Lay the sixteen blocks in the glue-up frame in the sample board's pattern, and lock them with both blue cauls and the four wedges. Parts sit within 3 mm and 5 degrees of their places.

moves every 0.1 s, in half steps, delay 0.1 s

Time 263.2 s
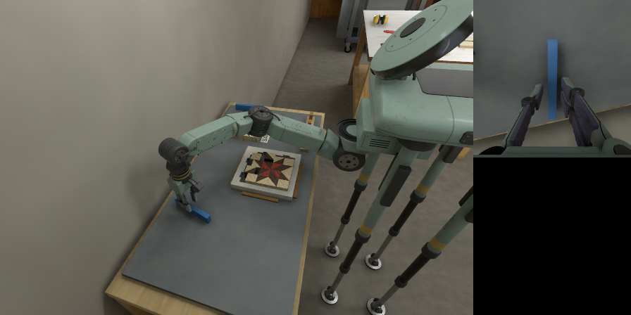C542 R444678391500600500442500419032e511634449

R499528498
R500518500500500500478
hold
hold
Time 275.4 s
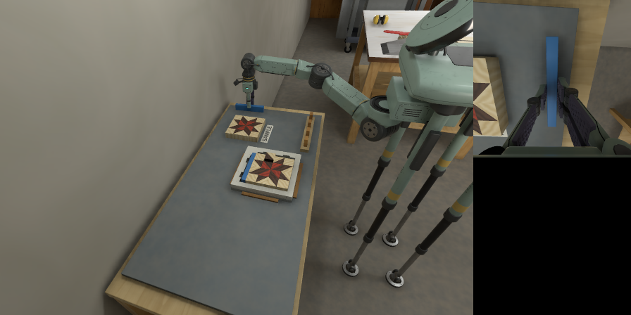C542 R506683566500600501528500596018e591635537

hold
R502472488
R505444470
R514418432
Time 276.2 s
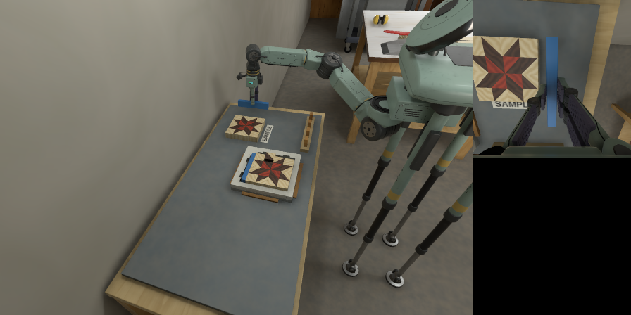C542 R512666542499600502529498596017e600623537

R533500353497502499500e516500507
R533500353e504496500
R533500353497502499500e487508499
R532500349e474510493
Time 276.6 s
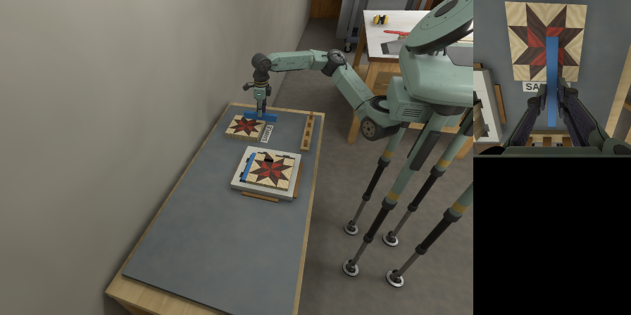C542 R518666515499600502530499595017e604620538

R532502354497502499500e469498482
R533504351e453510480
R533506351497502499500e444510473
R529510363e447496465
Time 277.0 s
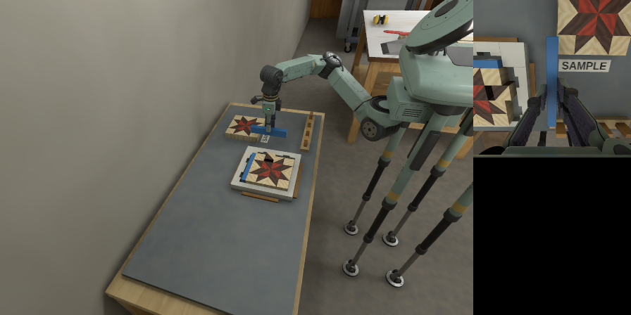C542 R526666480499600501531499595017e598621535

R528510377e446500462
R520508416e454516476
R511506452e467522487
R503502481498502501500e485514495
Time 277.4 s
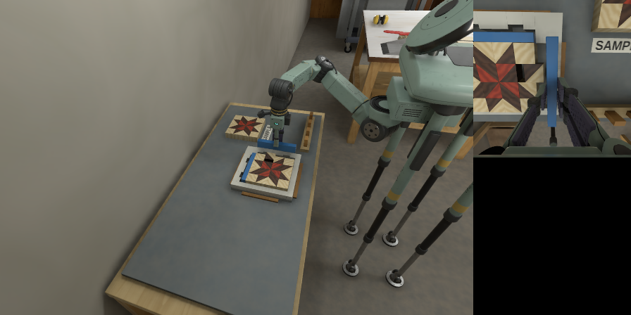C542 R531668459499600501532499595017e587622528

hold
hold
hold
R500522500
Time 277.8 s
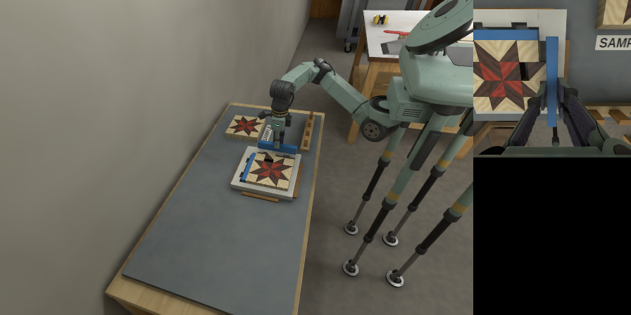C542 R532668457499600501533500595017e585624528

R500538500499498498500
R497532493
R494510481500500500500
R493500477
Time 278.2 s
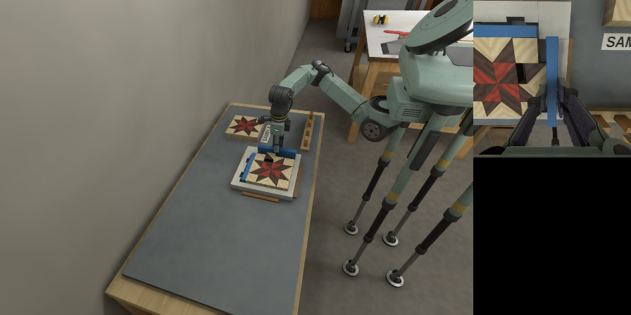C542 R531674456500600500532500595017e584626528

R493498481
R496500489
R498500494
R499498503499500498500
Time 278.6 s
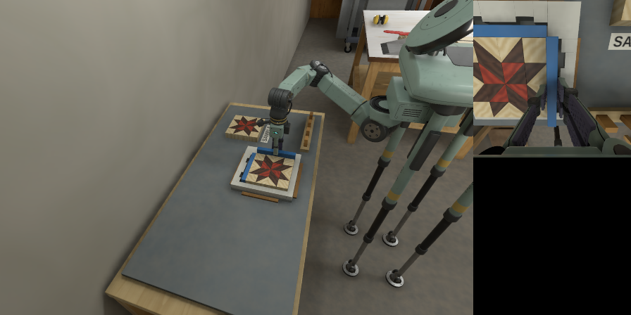C542 R530674452500600500532500595017e582625526

R500498506498500494500
R499502507497500493500
R498508505498500494500
R497506503499500496500
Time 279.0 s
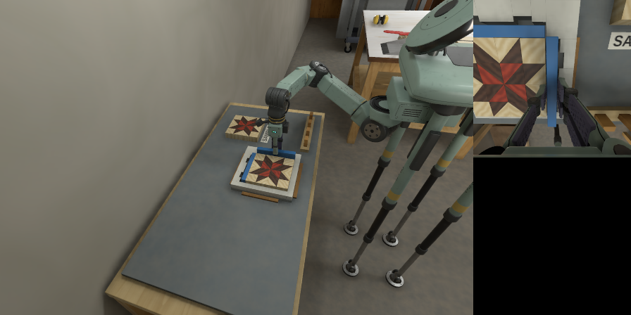C542 R530674453503600499532500595017e581626526

R494504502
R498506505491500504500
R501512508482500509500
R504514511471502514500
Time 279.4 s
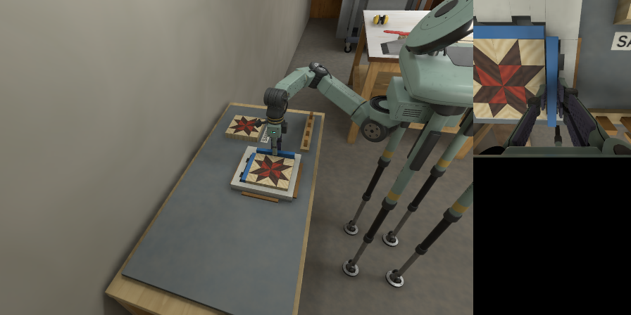C542 R529675454504600496532502595017e582628527

R504514511468502517500
R506514510468502517500
R506512509472500516500
R504508505480500510500
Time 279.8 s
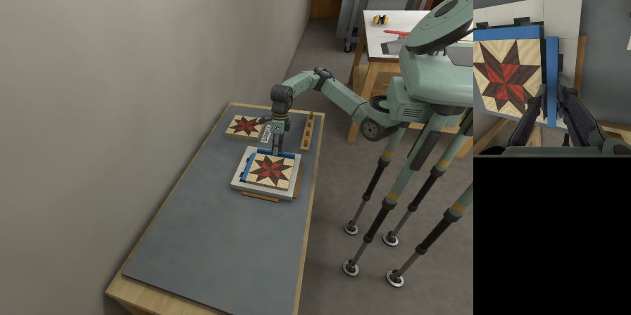C542 R531678456491596473531529591017e592639539

R501502502491500506500
hold
hold
hold
R500502500497500499510
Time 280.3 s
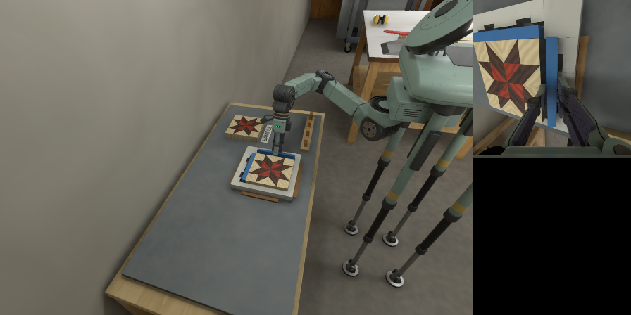C542 R531679456488594467530535589017e596644543

R500502500497500499509
R500500500500500500500
hold
hold
